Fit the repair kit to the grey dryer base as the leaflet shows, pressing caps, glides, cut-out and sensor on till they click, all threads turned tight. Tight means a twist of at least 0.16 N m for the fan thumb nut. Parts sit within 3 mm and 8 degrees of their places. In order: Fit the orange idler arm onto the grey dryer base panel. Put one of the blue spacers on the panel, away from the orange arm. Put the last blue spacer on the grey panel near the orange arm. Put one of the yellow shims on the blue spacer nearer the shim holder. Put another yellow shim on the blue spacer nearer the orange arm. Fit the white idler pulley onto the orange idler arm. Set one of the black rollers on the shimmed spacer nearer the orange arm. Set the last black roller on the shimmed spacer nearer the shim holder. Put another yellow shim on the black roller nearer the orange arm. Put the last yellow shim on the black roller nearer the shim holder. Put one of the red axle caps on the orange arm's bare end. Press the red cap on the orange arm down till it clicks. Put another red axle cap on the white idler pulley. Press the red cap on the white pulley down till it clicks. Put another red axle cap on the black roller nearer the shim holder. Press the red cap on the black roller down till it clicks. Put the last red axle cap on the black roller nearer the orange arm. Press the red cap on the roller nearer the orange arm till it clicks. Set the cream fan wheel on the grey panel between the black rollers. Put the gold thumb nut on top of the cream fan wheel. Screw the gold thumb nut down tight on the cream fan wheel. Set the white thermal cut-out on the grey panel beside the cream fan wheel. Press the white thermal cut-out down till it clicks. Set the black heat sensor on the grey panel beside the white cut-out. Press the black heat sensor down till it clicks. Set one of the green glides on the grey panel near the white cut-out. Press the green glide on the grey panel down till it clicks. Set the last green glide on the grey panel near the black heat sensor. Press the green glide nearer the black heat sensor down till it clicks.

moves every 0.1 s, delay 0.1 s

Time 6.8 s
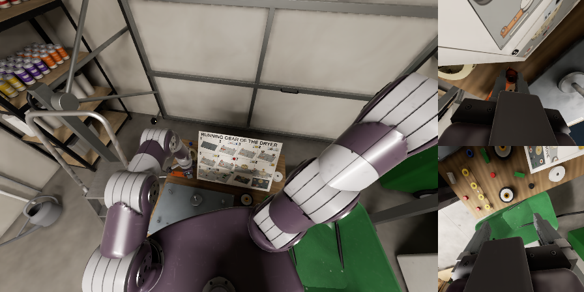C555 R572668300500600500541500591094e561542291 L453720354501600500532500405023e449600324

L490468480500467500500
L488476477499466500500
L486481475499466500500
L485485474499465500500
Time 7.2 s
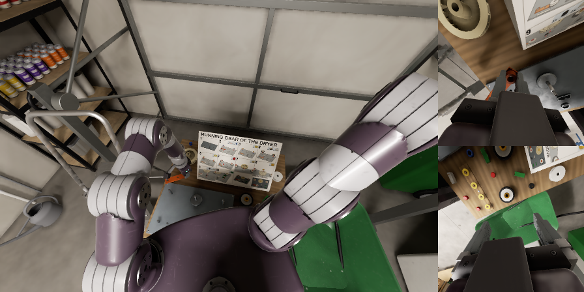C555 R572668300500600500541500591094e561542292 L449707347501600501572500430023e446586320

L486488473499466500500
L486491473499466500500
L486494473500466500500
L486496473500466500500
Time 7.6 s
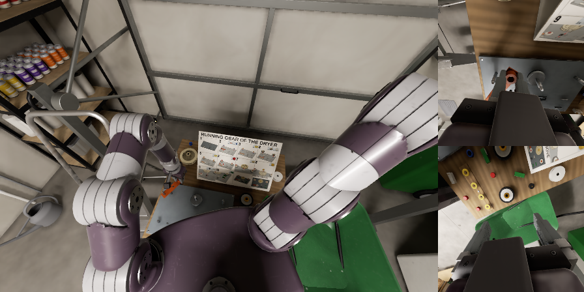C555 R573668300500600500541500591094e561542292 L443702337501600500596499473023e442578316

L486497473499467500500
L486497474499467500500
L486499473499466500500
Re500500500 L486499473500466500500e489499484
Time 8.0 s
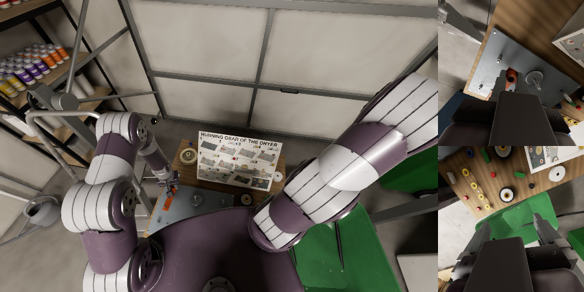C555 R573667300500600500541500591094e561542292 L438701326501600500598499522023e438575313

Re500500500 L485500472500466500500e489500478
L485500471499467500500e487499487
Re499500499 L485500470499467500500e485498498
L485500471500467500500e484498500
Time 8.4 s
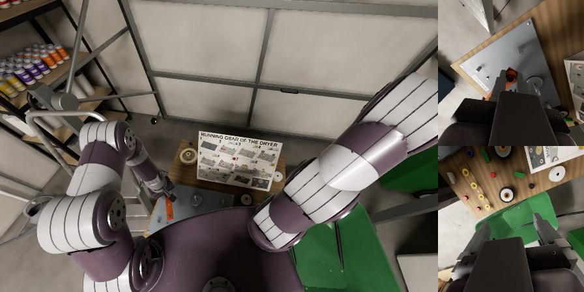C555 R573668300500600500541500591094e561542292 L432701316500600500575500566023e433575306

Re497500497 L486501470500466499500e480499499
L485502469500466499500
R500499499 L483505468499465500500
L484511469499466500500
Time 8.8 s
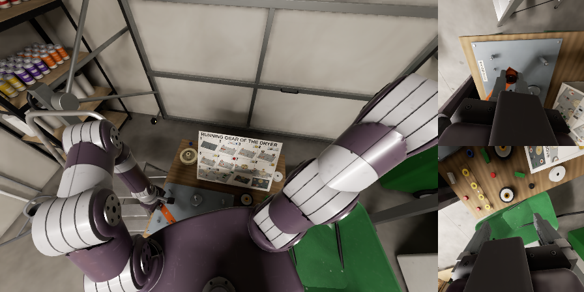C555 R572667300500600500541500591094e560542291 L426701304500600501536499593023e425574305

L485519471499467500500
L490523480500473500500
L495523489500480500500
L498518495499489500500
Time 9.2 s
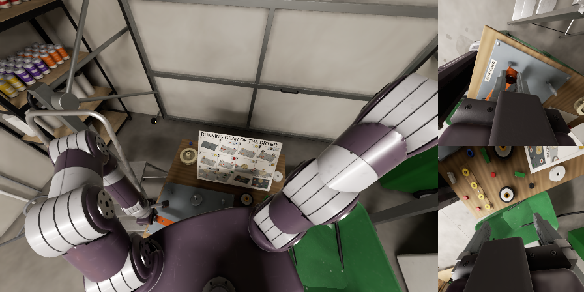C555 R573667300500600500541500591094e560542292 L420708294500600501491499600023e414582303

L500511499
L500505500
hold
L500500499
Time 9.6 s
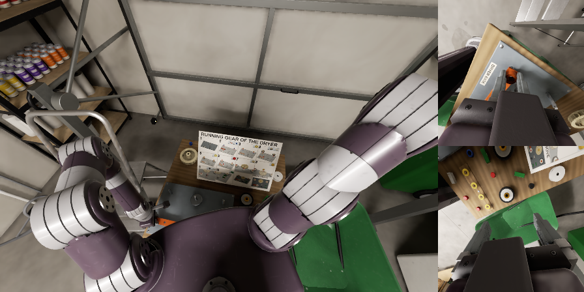C555 R573667300500600500541500591094e560542291 L419714292500600500481500598023e413589305

hold
hold
L500499499
hold
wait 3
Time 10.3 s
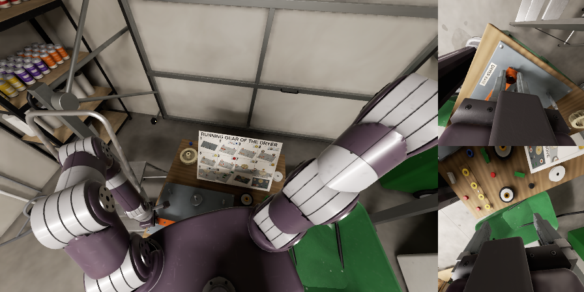C555 R573667300500600500541500591094e560542291 L419714292500600500481500598023e413589305

L501499500
hold
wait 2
L501500499500499500500
L501501500
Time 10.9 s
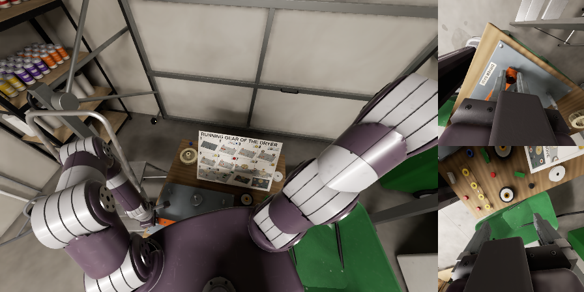C555 R573667300500600500541500591094e560542291 L420714293500600500481500598023e413589305

L502502501500499499500
L502503501501499499500
L501508500
L500512500
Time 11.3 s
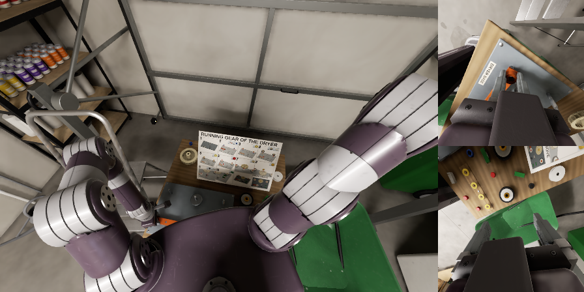C555 R573667300500600500541500591094e560542291 L421716293500600500480500598023e414590306

L500509499
hold
L500501499
hold
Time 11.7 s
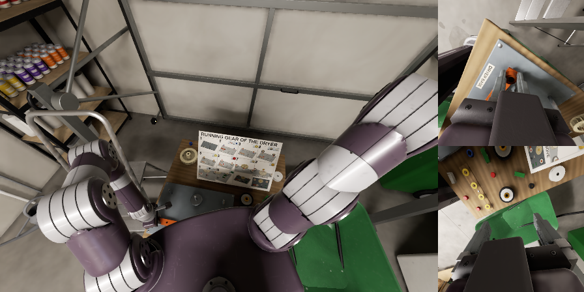C555 R573667300500600500541500591094e560542291 L421719293500600501480500598023e413594306

L500500499
L500503499
L500507499
L500509499
L500508499
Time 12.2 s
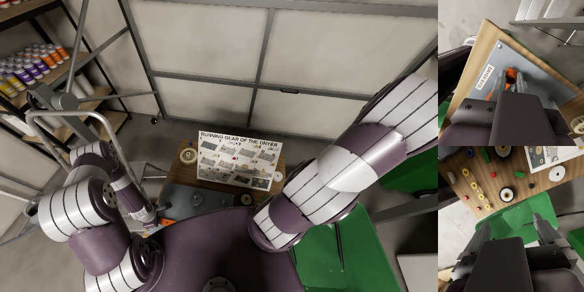C555 R573667300500600500541500591094e560542291 L420721293500600501480499598023e413596307

hold
L501501499
hold
hold
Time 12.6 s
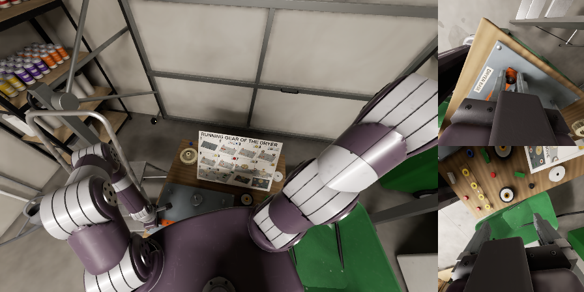C555 R573667300500600500541500591094e561542291 L421723293501600501480500598023e412598307

L501500499500500501514
hold
hold
hold
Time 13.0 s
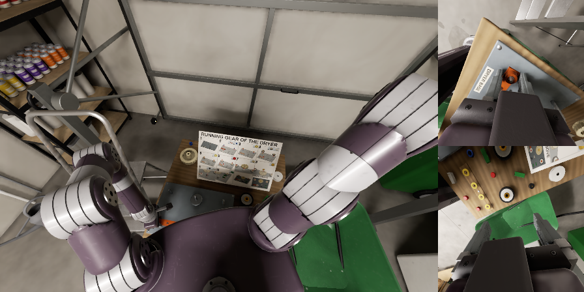C555 R573667300500600500541500591094e560542291 L421723293501600500480500598037e413598307

hold
hold
L499492500
L499482501
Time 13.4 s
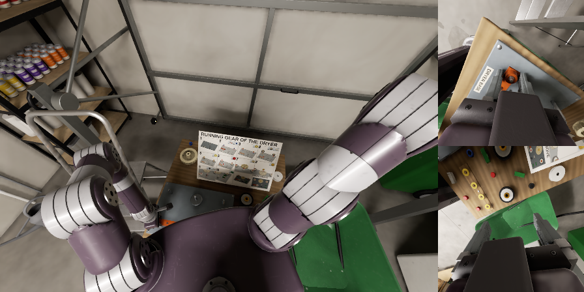C555 R573667300500600500541500591094e560542291 L421723293500600500480500598037e413598307

L495471508
L490464516
L483467528
L477473537
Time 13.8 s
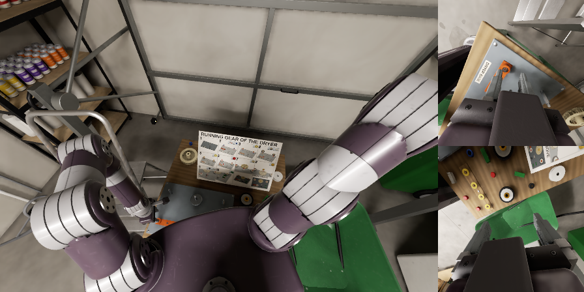C555 R573667300500600500541500591094e560542291 L418711298500600501480499598037e414587305

L474479542
L473481543499500500500
L474482542
L476482540
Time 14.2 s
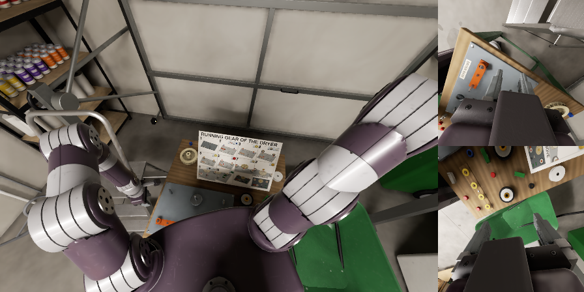C555 R573667300500600500541500591094e560542291 L408702315500600500480500598037e413577305

L482486530
L488491519
L494496509
L498498502
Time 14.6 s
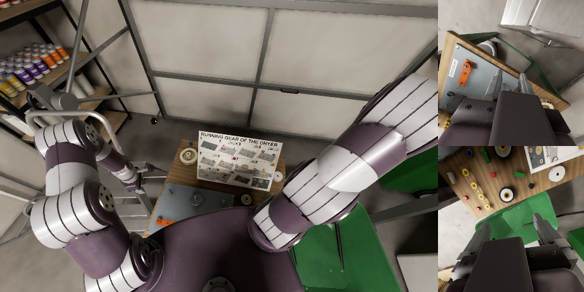C555 R573667300500600500541500591094e560542291 L401698327500600500480501598037e412575306

hold
L500499499
hold
B500502494
B499504482
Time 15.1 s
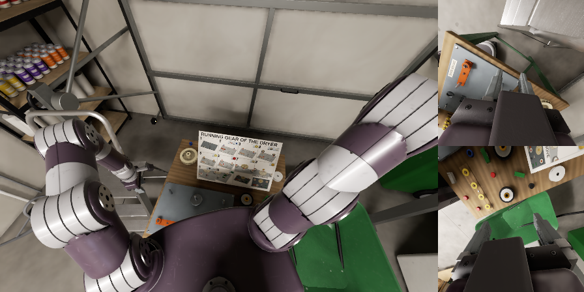C555 R573667300500600500541500591094e560542291 L401698327500600500480500598037e412575306

B499507469
B499510457
B499513446
B499515437
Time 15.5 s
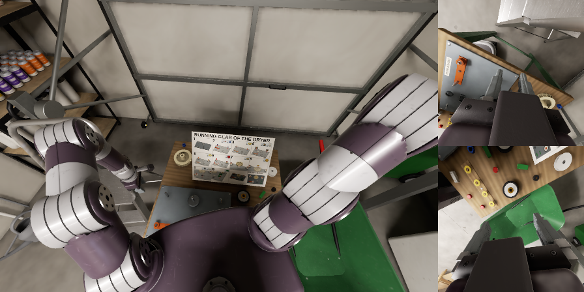C555 R573667300500600500541500591094e560542293 L401697327500600500480500598037e411575304

B499517430
B498519424
B498519420
B499519420
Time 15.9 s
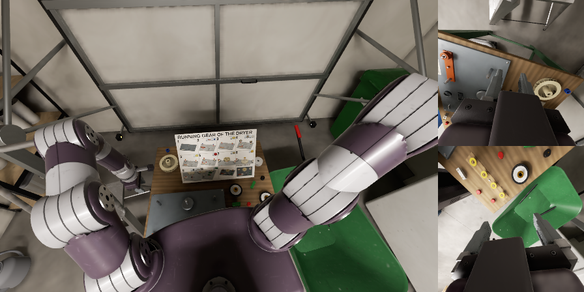C555 R573667300500600500541500591094e560542294 L401698327500600500480500598037e411575304

B499519421
B499518425
B499516432
B499514438
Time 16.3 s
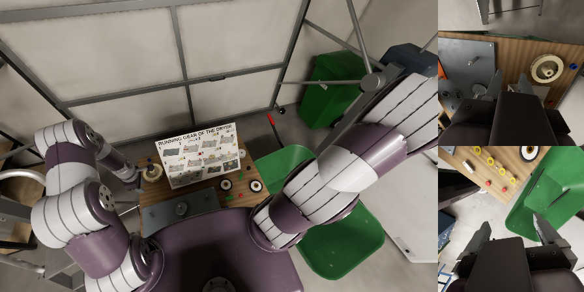C555 R573667300500600500541500591094e560542293 L401698327500600500480500598037e411575304

B498512448
B499510460
B499507473
B500503486
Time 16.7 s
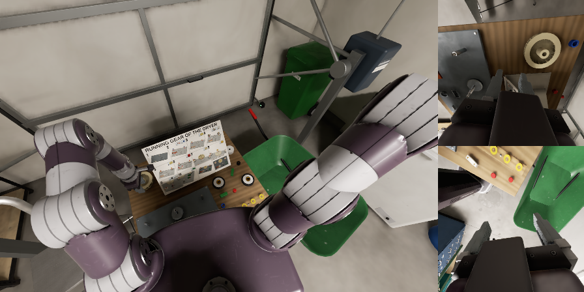C555 R573667300500600500541500591094e560542292 L401698327500600500480500598037e411575305

hold
hold
hold
hold
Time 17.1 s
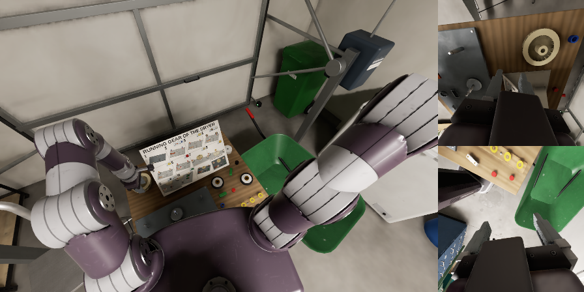C555 R573667300500600500541500591094e560542291 L401698327500600500480500598037e411575306

hold
R493503504500497500500
R486508511500494500493e495507512 Le500500501
R478513521500488500500
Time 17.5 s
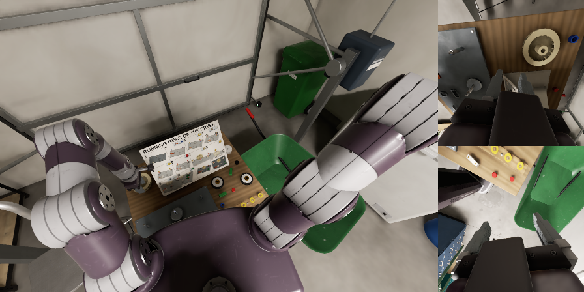C555 R571668302500600500539500592094e560542293 L401697327500600500480500598037e412575306

R471517526501484501491
R467520525501482501500
R466521519501481501494
R466522512501481501500
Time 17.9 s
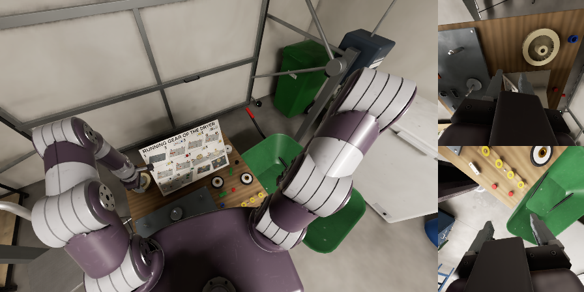C555 R559674312500600500517500598075e557547304 L401697327500600500480500598037e412574306

R465523508501481501493
R462523504500481501500
R459522501500481501491
R455521498501482501500
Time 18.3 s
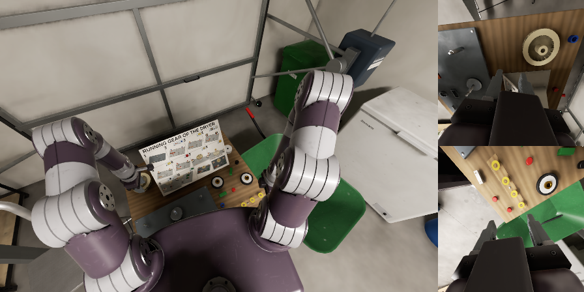C555 R544684316499600499490501600059e548556320 L401697327500600500480500598037e411574306

R450521497501483501492
R448520495501487501500
R447519494501491501492
R448522493501497500500
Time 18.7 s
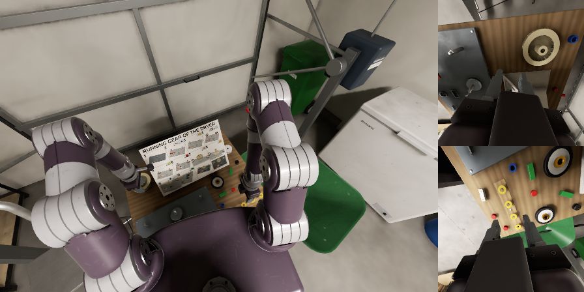C555 R524693315500600499469501595043e525566330 L401697327500600500480500598037e412574305

R451526493501501500494
R457535494500503501500
R466540496500504501497
R479539497500504501500
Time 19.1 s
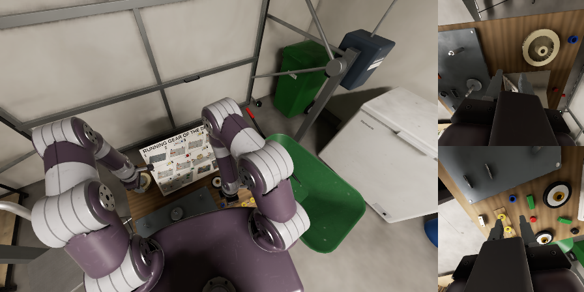C555 R505706313501600500470500596034e498578327 L401697327500600500480500598037e412574306

R491532498500503501500
R498521499500502501500
R500512499
R501505499
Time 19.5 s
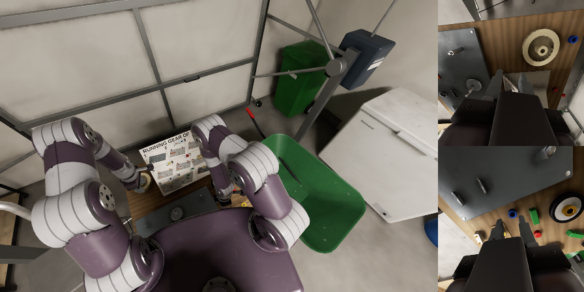C555 R500717312501600500474500597034e489592326 L401697327500600500480500598037e412574305

R501502499
hold
hold
hold
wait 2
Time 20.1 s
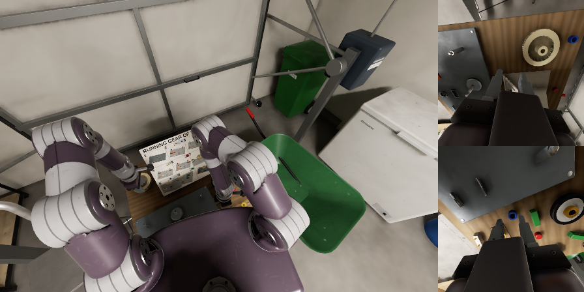C555 R500719312500600500474500597034e489594327 L401697327500600500480500598037e412574305

hold
R499509501
R498518503
R499520502
R500517501
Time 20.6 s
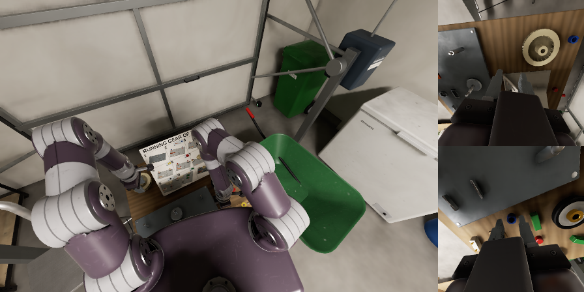C555 R500723313501600500474500597034e488598327 L401697327500600500480500598037e412574306

R501509499
R501503499
hold
R501499499500500500466
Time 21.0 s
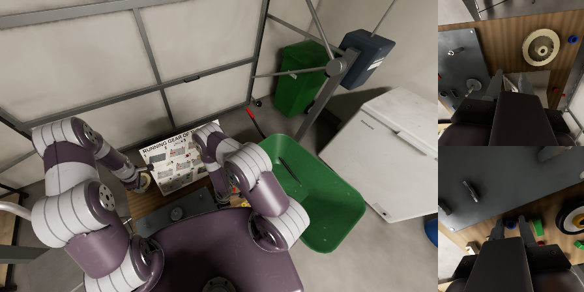C555 R500727313500600500474500597034e488602328 L401697327500600500480500598037e412574305

hold
hold
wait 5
R502500500
hold
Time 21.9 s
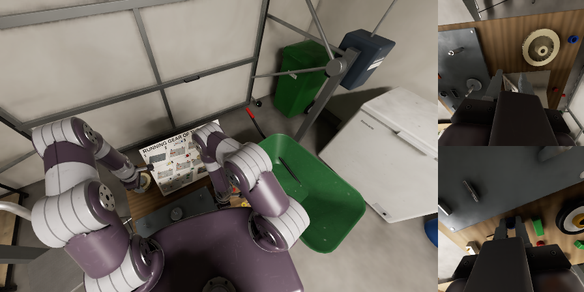C555 R500727313501600500474500597021e488602328 L401697327500600500480500598037e412574306

R502500500
hold
hold
R500491499 L496501505500505500500
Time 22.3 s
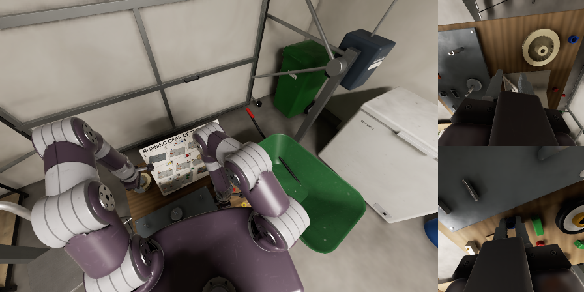C555 R500727314501600500474500597021e488602328 L401697327500600500480500598037e412574306

R498481500 L490503512500512501500
R490469503 L483506520500521502500
R480461505 L479508525500528502500
R469462508500500500500 L478508526500532502500
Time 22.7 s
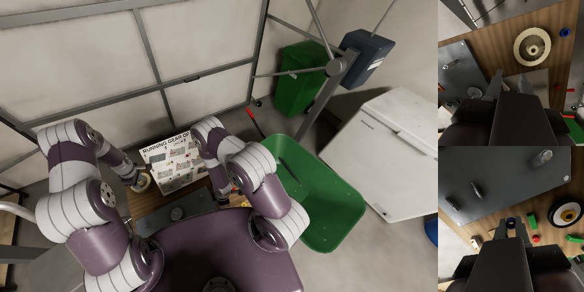C555 R497718314500600500474500597021e488595326 L396699333499600500501500600037e410577307

R461466510 L478508525501534502500
R457472512 L480507523501534502500
R457478513 L482506523501533502500
R467491510 L483506523502533502500
